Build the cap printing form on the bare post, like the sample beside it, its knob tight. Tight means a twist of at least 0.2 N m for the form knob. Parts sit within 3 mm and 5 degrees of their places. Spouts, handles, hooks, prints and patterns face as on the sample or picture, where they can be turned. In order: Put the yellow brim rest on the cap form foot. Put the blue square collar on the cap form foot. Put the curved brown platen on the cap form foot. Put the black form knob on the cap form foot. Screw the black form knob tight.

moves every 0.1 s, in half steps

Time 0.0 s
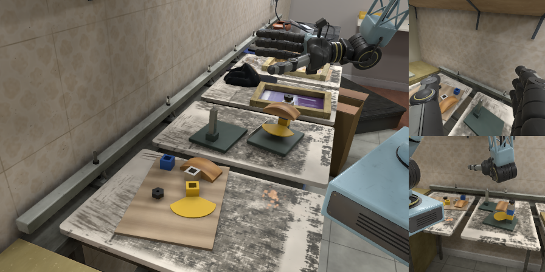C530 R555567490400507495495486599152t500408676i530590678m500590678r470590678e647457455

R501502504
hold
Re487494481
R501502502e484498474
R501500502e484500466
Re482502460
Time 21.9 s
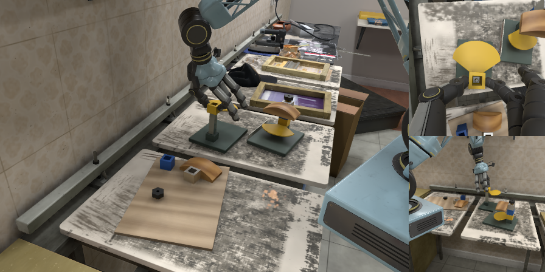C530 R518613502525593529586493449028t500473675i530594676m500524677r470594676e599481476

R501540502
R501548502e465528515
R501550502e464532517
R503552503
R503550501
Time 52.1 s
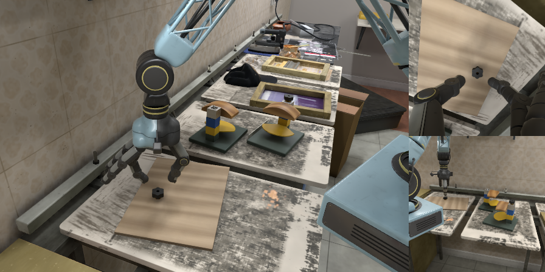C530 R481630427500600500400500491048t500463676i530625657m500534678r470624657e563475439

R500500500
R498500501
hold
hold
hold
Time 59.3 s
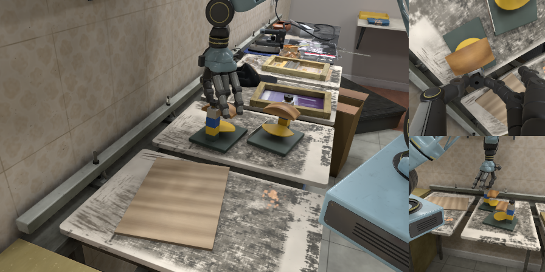C530 R519609503500600500548500412026t500474676i530595676m500524678r470608670e621484484

R501504502500588500500
R501504502500598500500
R501504502500600500500
R501504502500602500500e452474460
R501504504498602501500
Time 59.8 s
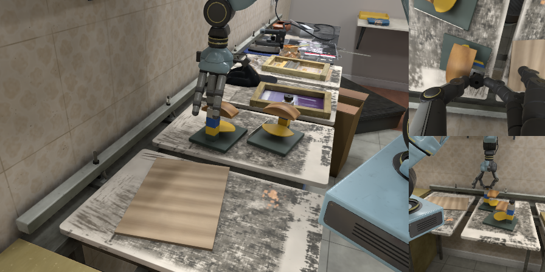C530 R519609503500600501463501407026t500474676i530595676m500523678r470608670e614476475

R501504504498602501500
R501504502500602500500
R501504502500602500500
R499504503500602500500
R499504503500600500500
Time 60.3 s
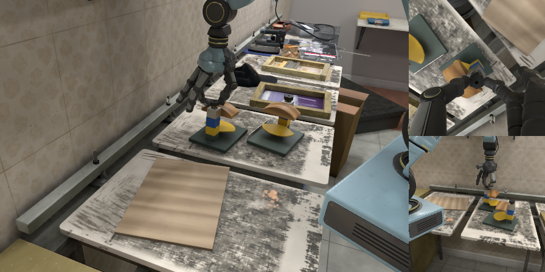C530 R519609504500600500404500472026t500474676i530595676m500523678r470608670e605471465

R499504503500600500500
R499504503500602500500
R499504504500602500500e458492466
R499504504498600501500
R499504504498600501500
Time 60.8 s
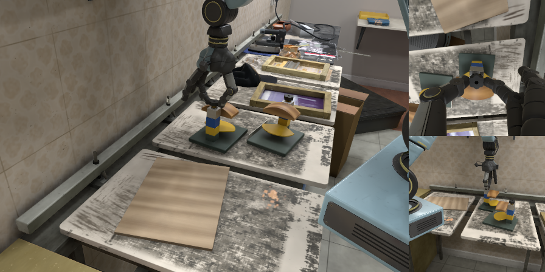C530 R519609504500600500419500558026t500473676i530595676m500523678r470608670e598468458

R499506504500602500500
R499506504500602500500
R501504504500602500500
R501506504500602500500
R501506504500600500500
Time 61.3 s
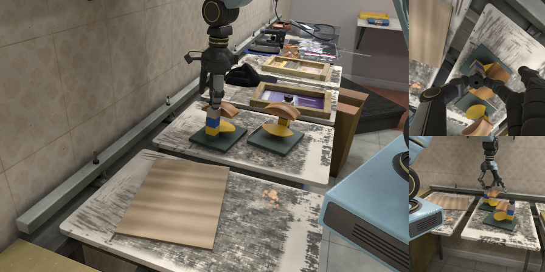C530 R519609504500600500496500600026t500473676i530595676m500523678r470608670e591466450

R501506504500600500500
R501506504500602500500
R501506504500602500500e461500469
R501506504500600500500
R501506504500600500500
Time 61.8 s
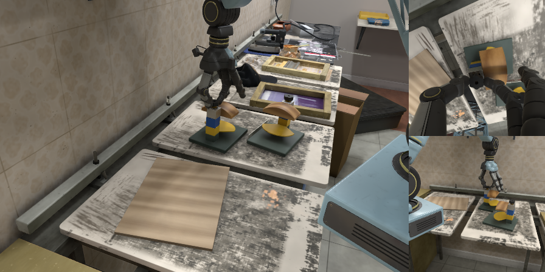C530 R519609504500600500576500565026t500473676i530595676m500523678r470608670e585465444

R501506502500598500500
R501506502497598499500
R501506502497598499500
R501506504500598500500
R501506502500598500500
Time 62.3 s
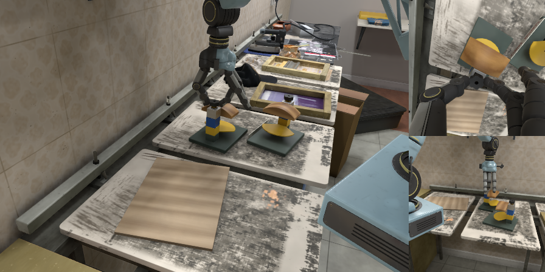C530 R519609503500600500598501482026t500473676i530595676m500523678r470608670e577465437

R501506502500600500500
R501506502499590498500t500510497m500485495
R501508502499572498500t500499500m500499500
R501508504500546500500m500501500e462510465
R503506503500522500500t500499500e470508470
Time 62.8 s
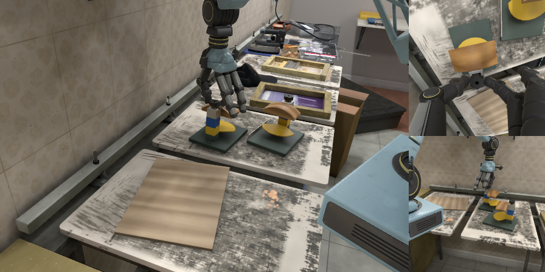C530 R519609504500600501569501428030t500472676i530595676m500526678r470608670e571467431

Rt500499500
Rt500499500m500500499
Rt500495500i500502499m500504500r500501499
Rt500492500i500515492m500508500r500508494
Rt500494500i500517491r500510493
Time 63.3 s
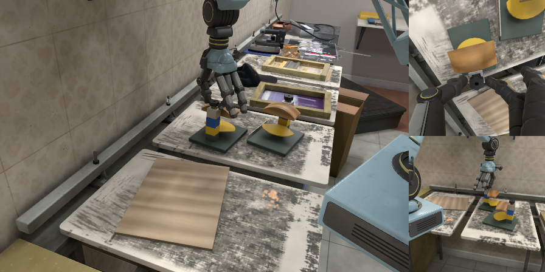C530 R519609504500600500568500427041t500466676i530603672m500531678r470612667e570467430

Rt500498500i500516490m500503500r500511491
R500502500500490500500i500515489r500509493e485502482
R501502502500470500500i500512490r500505496e482504479
R501504502500446500500i500509493r500508493
R501504502500422500500i500505496r500505496
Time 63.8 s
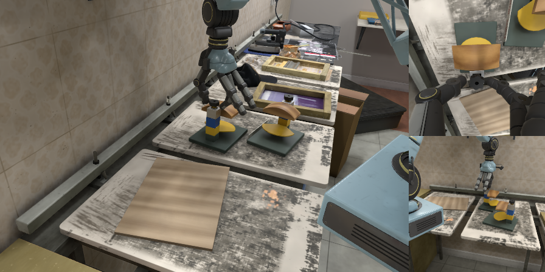C530 R519610503500600501585500448043t500465676i530624658m500532678r470623659e569467430

R503502503500408500500r500503497
R504500505498402501500
R503502503498400501500r500502498
R501502502500402500500
R500502500501402502500i500502498
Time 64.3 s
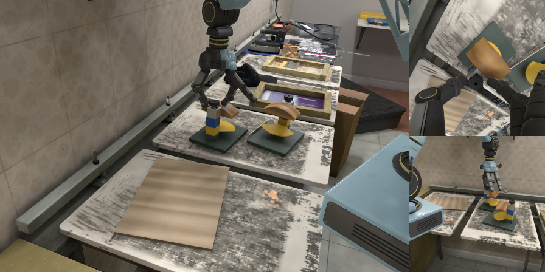C530 R519609504500600500595499532043t500466676i530623658m500532678r470623659e576466436

R498500501501402502500
R501502502500402500500
R501502504500402500500
R501502504498402501500
R501500504498402501500
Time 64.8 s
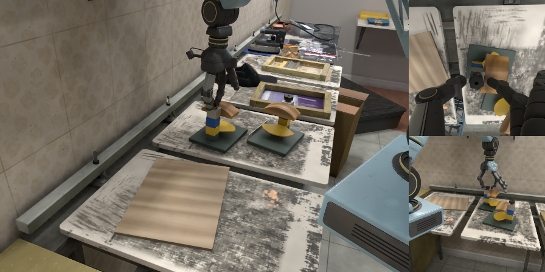C530 R519609504500600500535500594043t500466676i530623659m500532678r470623659e583465442

R501502502500402500500
R501502502500402500500
R500502500500402500500
R501502502500404500500
R503502501498404501500
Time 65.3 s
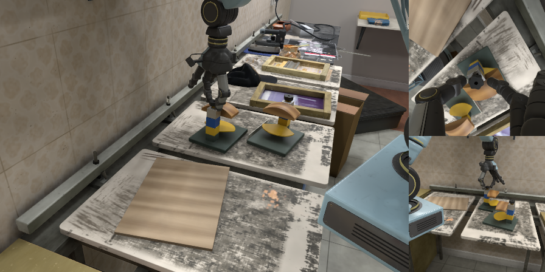C530 R519609504500600500450500587043t500466676i530623659m500532678r470623659e589466448

R503502501498402501500e516504522
R503502503500402500500
R503502501500402500500
R501502502500402500500
R500502500498402501500
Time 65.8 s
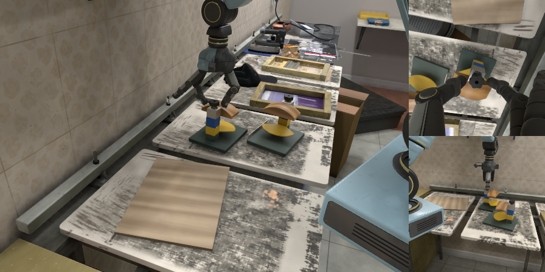C530 R519609504500600500401500516043t500466676i530623659m500532678r470623659e596467455

R500502500498402501500
R501502502500400500500
R501502504500398500500
R503502501500398500500e517516530
R503502501498398501500
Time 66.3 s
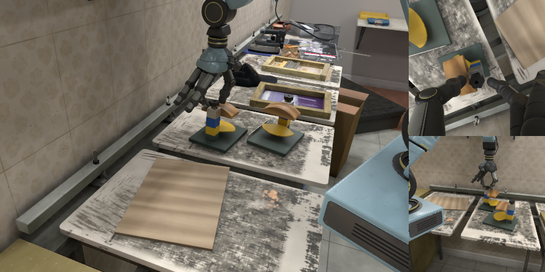C530 R519609503501600500427501432043t500466676i530623659m500532678r470623659e603470463

R503502501498398501500
R501502504500398500500
R501502502501398502500
R502502499500398500500
R503502501500398500500
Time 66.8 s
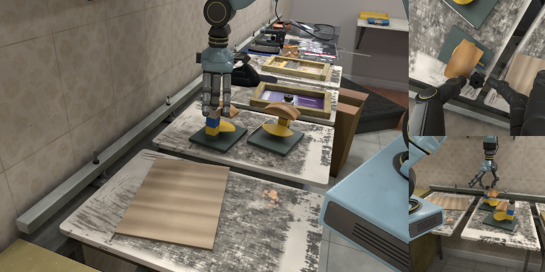C530 R519609503500600500500500400043t500466676i530623659m500532678r470623659e612475472

R501502502500400500500
R503502503500408500500t500503500i500502498m500498500r500502498
R503502501500424500500t500505500m500496500
R501502502500446500500t500505500m500496500
R500502500498472501500t500505500m500496500
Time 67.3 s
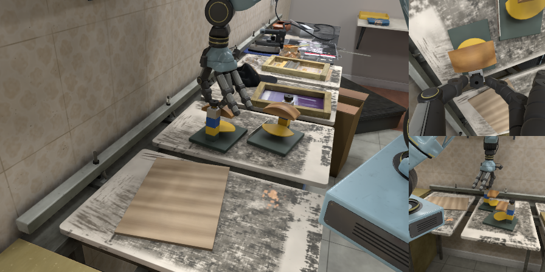C530 R519609504500600500570500428035t500470676i530622659m500529678r470622659e618480480

Rt500505500m500496500
R501502502500500500500t500505500m500496500
Rt500500499m500496500
R501502502500508500500t500502500m500499500
R503502501500526500500t500509497i500500499m500487496r500500499
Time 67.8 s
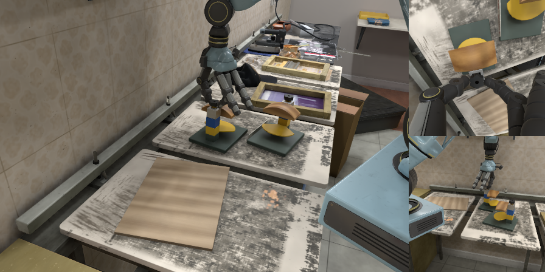C530 R519609503500600500568500427030t500472676i530622660m500526678r470622660e618481480

R501502502500550500500t500516495i500497503m500477492r500497503
R501502502500574500500t500520493i500494505m500472489r500494505e461480469
R501502502500592500500i500493505m500473489r500493505
R501502502500600500500t500519493i500492506m500472489r500492506
R501502502500600500500i500493505r500493505
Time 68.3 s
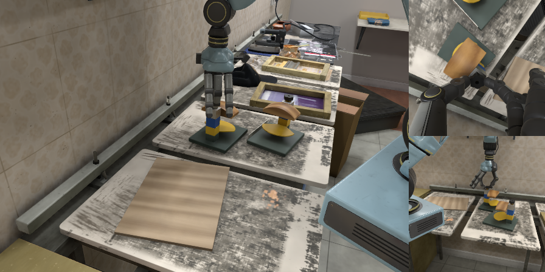C530 R519609504501600500501500400026t500475675i530612668m500524677r470612668e612476473

R501502502500600500500i500493505r500493504
R501502502500600500500i500496503r500496503
R501502502500600500500i500498501r500496502
R501502502500598500500i500500499r500496502
R501502502500598500500r500500499
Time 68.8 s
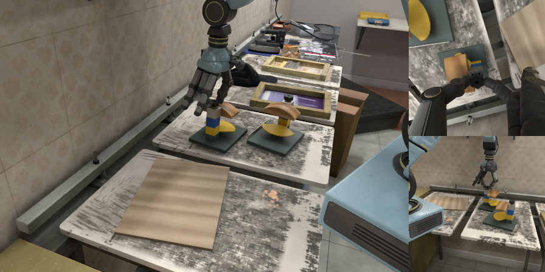C530 R519609503501600500423500436026t500475676i530603673m500524677r470600675e604470464

R499502503500600500500
R499502503500600500500
R499502503500600500500
R501502504500600500500e463492468
R501502504500600500500
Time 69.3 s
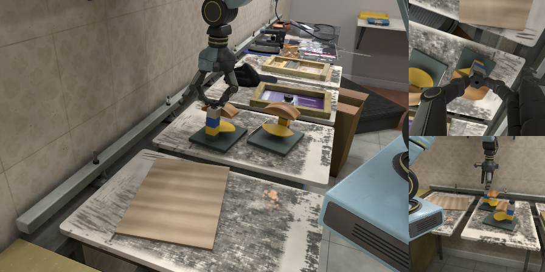C530 R519609503500600500402500521026t500475676i530602674m500524677r470601674e597467456

R501502504500600500500
R501502504500598500500
R501502504500598500500
R501502504500600500500
R501502504500600500500
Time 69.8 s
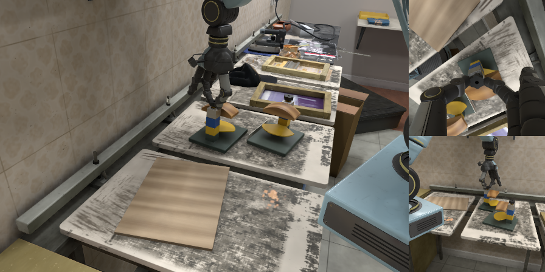C530 R519609503500600500455500589026t500475676i530602674m500524677r470601674e590466449

R501502504500600500500
R501502504500600500500
R501502504500600500500
R503502503500600500500
R503502503500600500500
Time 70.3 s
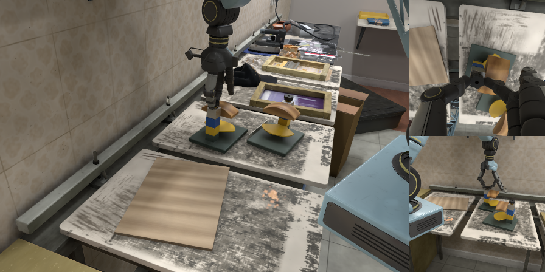C530 R519609504500600500533500594026t500475676i530602674m500524678r470601674e584465442

R503502503498598501500
R503502503498598501500
R503502503499600498500
R503502503499600498500e462504465
R503504501500600500500
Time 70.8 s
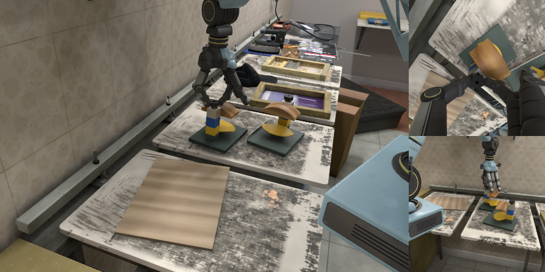C530 R519609504500600500597500525026t500475676i530602674m500524678r470601674e577465436

R503502501500600500500
R503502501498600501500
R503504501498600501500
R503502501500598500500t500518493i500506497m500473489r500506497
R503504501499588498500t500509497i500503498m500487496r500503498
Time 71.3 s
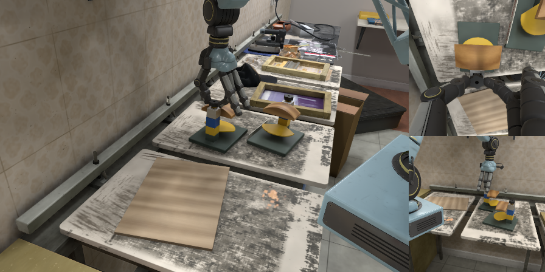C530 R519609504500600500581501441026t500474676i530604673m500524678r470604673e570467430

R503504501499570498500t500500499i500499500m500500501r500499501e455514457
R501502502500544500500t500499500i500496503m500501500r500496503e460512459
R501504502500520500500i500499501r500498501
Rt500499500m500500499
Rt500499500i500502499m500501500r500503498
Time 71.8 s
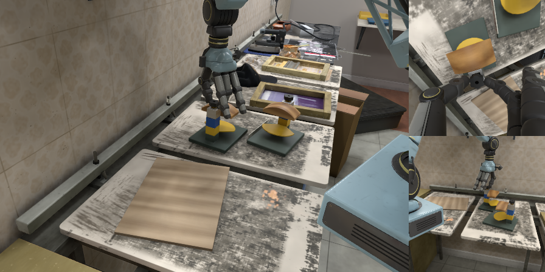C530 R519609504500600500561500421030t500472676i530603673m500526678r470598676e565469426

Rt500495500i500505497m500505500r500510494
Rt500492500i500513491m500508500r500515490
Rt500495500i500510493m500505500r500519487
Ri500513490r500513491
R501502502500488500500i500510491e486504478
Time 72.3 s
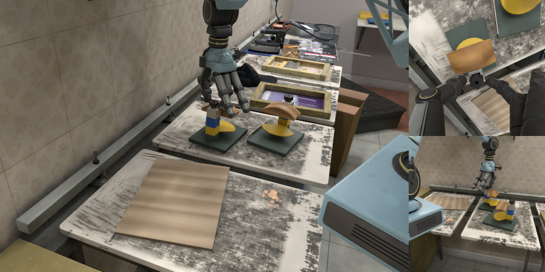C530 R519609504500600500562500422043t500466676i530617663m500532678r470616665e565469426

R501502502500468500500r500505495e482504474
R501502502500442500500i500505495r500507494
R503502503500418500500i500504497r500507494
R504502505500406500500
R504502505500402500500r500502498
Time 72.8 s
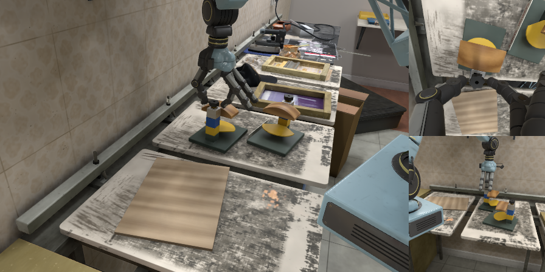C530 R519609504501600501596500474043t500466676i530625656m500532678r470624658e567468428

R501502502501400502500
R500502500499400503500r500501499
R500502500500400500500
R499502503500400500500
R501502502500400500500
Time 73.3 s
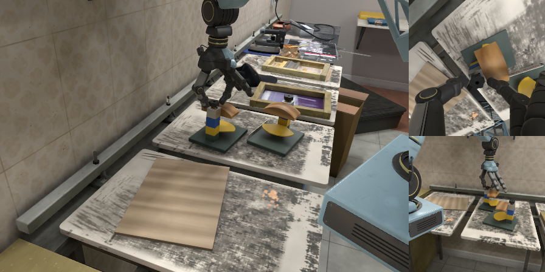C530 R519609504500600500580500559043t500466676i530625657m500532678r470625657e575466434

R503502501500402500500
R503502501500402500500
R501502502498402501500
R501502504498400501500
R501502504500400500500
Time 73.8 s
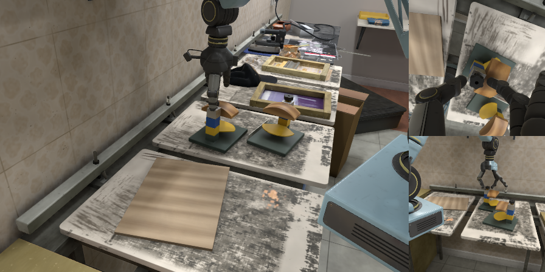C530 R519609504500600500513500599043t500466676i530625657m500532678r470625657e581465441

R501502502501400502500
R500502500500402500500
R503504501500402500500
R501504502500400500500
R503502501498400501500
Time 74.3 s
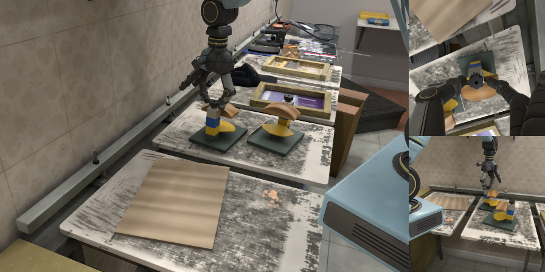C530 R519609503500600500424500566043t500466676i530625657m500532678r470625657e588465447

R501502502498400501500
R503502503500402500500
R503502501500402500500
R500502500500400500500
R501502502500400500500
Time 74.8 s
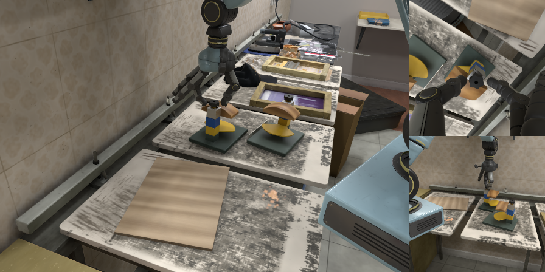C530 R519609503500600500402500482043t500466676i530625657m500532678r470625657e594466453

R501502502500402500500
R503502501498402501500
R501504502498400501500e516514528
R503504503500400500500
R503502501500402500500
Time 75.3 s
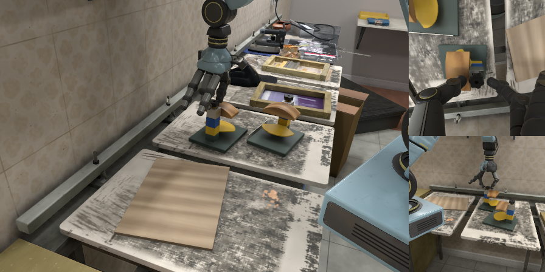C530 R519609503500600500445500417043t500466676i530625657m500532678r470625657e602469461

R501502502500402500500
R501502502500400500500
R501504502500400500500
R503502501500402500500
R503502501498404501500t500502500m500499500
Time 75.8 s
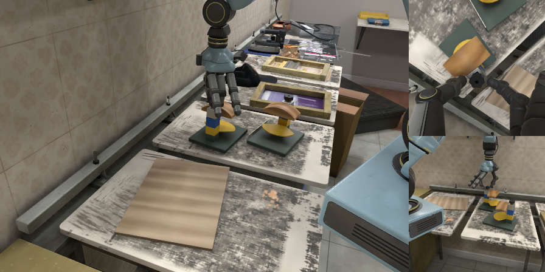C530 R519609503500600501530500405043t500466676i530625657m500532678r470625657e609473470

R503502501498416501500t500505500m500496500
R501502504500436500500t500505500
R501502502500464500500t500505500m500496500
Rt500505500m500496500
Rt500505500m500496500
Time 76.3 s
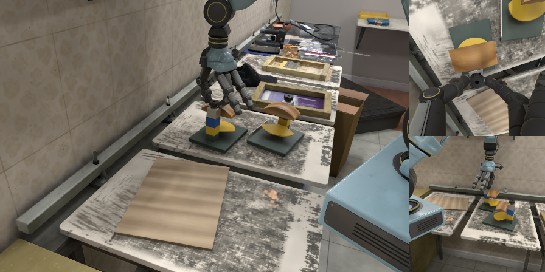C530 R519609503500600500571500429031t500472676i530625657m500527678r470625657e613477475

Rt500501500m500496500
R503504501500502500500t500503499m500497499
R503504501500520500500t500510497i500497502m500486496r500495504
R501502502500542500500t500517494i500493506m500476491r500493506
R500502500500570500500t500520493i500493506m500473489r500493506
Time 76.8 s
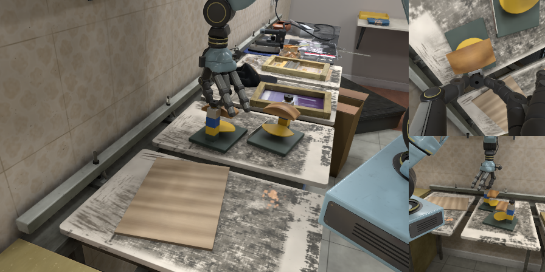C530 R519609503500600500555500417026t500474676i530620661m500524677r470620661e612476473

R500502500500588500500i500492506r500492506
R500502500500600500500t500520493i500492506m500473489r500492506
R500502500500602500500i500492506r500492506
R500502500500602500500i500492505r500492505
R500502500500600500500i500492505r500492505
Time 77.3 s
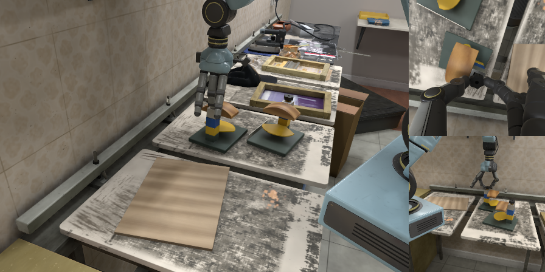C530 R519609504501600500470500405026t500474676i530608670m500524677r470608670e604470464

R500502500500600500500i500494504r500492505e460488465
R500502500500600500500i500493504r500492504
R498502501500602500500
R498502501498602501500i500498501
R498502501500600500500i500498501r500496502
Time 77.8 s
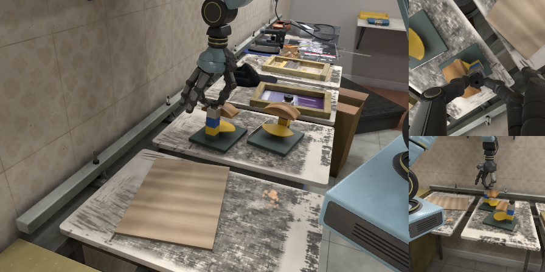C530 R519609504500600500406500465026t500474676i530601674m500523677r470598675e597468457

R499502503500600500500
R498502501500600500500
R499502503500602500500
R499502503500602500500
R499502503500600500500
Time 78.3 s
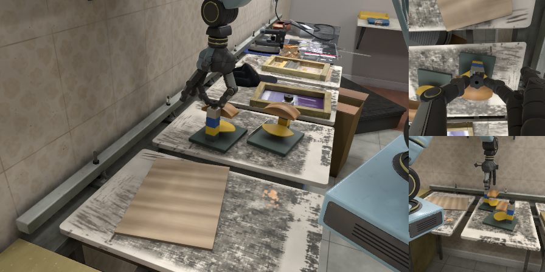C530 R519609504501600500415501552026t500474676i530599675m500523677r470595676e590466450

R499502503500600500500
R499502503500602500500
R499502503500602500500
R501502502500600500500
R501502502500600500500
